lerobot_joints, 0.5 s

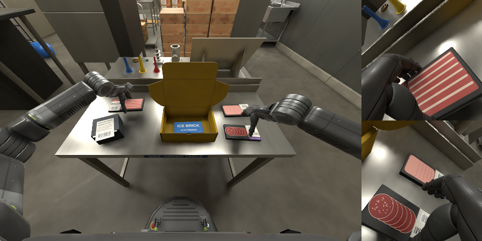R joints 61 73 -62 123 51 -70 56, 452 -312 82, 0 0 -100, 100 -6 0, 96, tips 15 -12 123, 21 106 124, 4 106 125, -13 107 122, -28 104 102. L joints 70 51 -66 89 52 -67 41, 598 297 73, 0 0 -100, -100 -4 0, 91, tips 16 6 124, 21 -100 125, 4 -99 126, -12 -99 122, -28 -95 107. Torso joints 280. Base. Head 0 47. Camera 97 0 527, 64 0 -76, 0 -100 0
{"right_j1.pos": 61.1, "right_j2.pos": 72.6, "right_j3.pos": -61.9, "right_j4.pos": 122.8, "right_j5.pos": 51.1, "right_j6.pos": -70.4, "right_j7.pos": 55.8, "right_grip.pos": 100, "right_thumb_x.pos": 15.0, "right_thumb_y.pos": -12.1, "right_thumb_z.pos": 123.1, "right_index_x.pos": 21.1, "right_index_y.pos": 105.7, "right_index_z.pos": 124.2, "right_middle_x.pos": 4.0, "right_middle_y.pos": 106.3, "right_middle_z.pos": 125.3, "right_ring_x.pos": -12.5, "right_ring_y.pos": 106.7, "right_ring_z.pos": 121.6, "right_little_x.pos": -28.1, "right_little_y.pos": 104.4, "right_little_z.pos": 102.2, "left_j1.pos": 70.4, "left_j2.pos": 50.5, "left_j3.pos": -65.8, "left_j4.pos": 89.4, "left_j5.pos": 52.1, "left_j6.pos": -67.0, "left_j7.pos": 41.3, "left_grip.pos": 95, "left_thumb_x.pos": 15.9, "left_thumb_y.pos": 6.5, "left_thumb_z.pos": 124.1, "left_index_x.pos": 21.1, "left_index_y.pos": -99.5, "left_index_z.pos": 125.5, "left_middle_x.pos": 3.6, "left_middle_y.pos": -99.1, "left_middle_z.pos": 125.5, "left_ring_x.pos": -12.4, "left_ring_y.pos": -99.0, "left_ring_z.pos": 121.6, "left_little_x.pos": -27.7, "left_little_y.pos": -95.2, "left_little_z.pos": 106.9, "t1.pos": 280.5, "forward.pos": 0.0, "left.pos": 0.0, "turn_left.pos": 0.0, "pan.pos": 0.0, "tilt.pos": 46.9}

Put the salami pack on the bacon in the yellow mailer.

{"right_j1.pos": 61.0, "right_j2.pos": 72.5, "right_j3.pos": -62.0, "right_j4.pos": 122.6, "right_j5.pos": 51.0, "right_j6.pos": -70.3, "right_j7.pos": 55.8, "right_grip.pos": 100, "right_thumb_x.pos": 14.9, "right_thumb_y.pos": -12.0, "right_thumb_z.pos": 123.1, "right_index_x.pos": 21.1, "right_index_y.pos": 105.6, "right_index_z.pos": 124.3, "right_middle_x.pos": 3.9, "right_middle_y.pos": 106.3, "right_middle_z.pos": 125.3, "right_ring_x.pos": -12.6, "right_ring_y.pos": 106.7, "right_ring_z.pos": 121.6, "right_little_x.pos": -28.2, "right_little_y.pos": 104.3, "right_little_z.pos": 102.2, "left_j1.pos": 71.8, "left_j2.pos": 52.4, "left_j3.pos": -65.8, "left_j4.pos": 112.5, "left_j5.pos": 49.8, "left_j6.pos": -81.3, "left_j7.pos": 57.4, "left_grip.pos": 79, "left_thumb_x.pos": 15.7, "left_thumb_y.pos": -11.1, "left_thumb_z.pos": 126.3, "left_index_x.pos": 20.9, "left_index_y.pos": -90.8, "left_index_z.pos": 127.3, "left_middle_x.pos": 3.6, "left_middle_y.pos": -93.3, "left_middle_z.pos": 126.1, "left_ring_x.pos": -12.3, "left_ring_y.pos": -96.8, "left_ring_z.pos": 121.7, "left_little_x.pos": -27.7, "left_little_y.pos": -95.2, "left_little_z.pos": 107.1, "t1.pos": 281.0, "forward.pos": -0.1, "left.pos": 0.0, "turn_left.pos": 0.0, "pan.pos": 0.1, "tilt.pos": 46.8}
